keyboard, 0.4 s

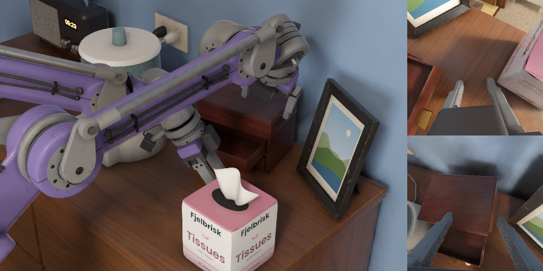R 124 662 1120, 0 81 59, 87 29 -40, 79. L 45 779 990, 49 87 -7, -14 0 -99, 41. Camera 823, 0 55 83, 100 0 0

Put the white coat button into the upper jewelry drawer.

L> a2 w4 q7
